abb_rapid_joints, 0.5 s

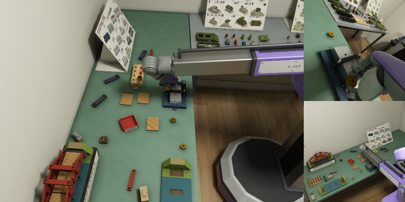R joints 1 81 290 -20 -112 145, 723 -82 79, 0 0 -100, -86 -52 0, 19, tips 13 29 122, 23 64 123, 6 63 122, -8 28 65, -17 31 56. Torso joints 702. Base. Camera 758 807 975, 3 -66 -75, -100 -7 2
MoveAbsJ [1.0,80.9,289.6,-19.9,-112.2,145.4], vmax, fine, tool0;
g_MoveTo 19.5;
Set_thumb [13.4,28.9,121.8];
Set_index [23.5,63.7,122.8];
Set_middle [6.2,63.1,122.0];
Set_ring [-7.6,28.4,64.8];
Set_little [-16.7,31.2,56.2];
Set_torso [701.6];
Set_base [0.0,0.0,0.0];

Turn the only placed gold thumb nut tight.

MoveAbsJ [-2.3,80.1,227.7,-34.1,-94.7,113.4], vmax, fine, tool0;
g_MoveTo 29.1;
Set_thumb [13.8,24.3,121.4];
Set_index [23.4,69.2,122.8];
Set_middle [6.1,69.6,122.2];
Set_ring [-7.7,28.4,64.4];
Set_little [-17.1,31.2,56.6];
Set_base [-0.2,-0.1,0.0];
